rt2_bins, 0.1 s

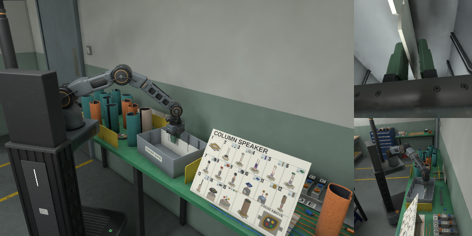R 240 -544 84, 0 0 -100, 77 -63 0, 20. Base. Camera -995 -811 707, 91 19 -36, 21 -98 2

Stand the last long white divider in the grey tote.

0 130 129 140 128 128 128 183 128 128 128
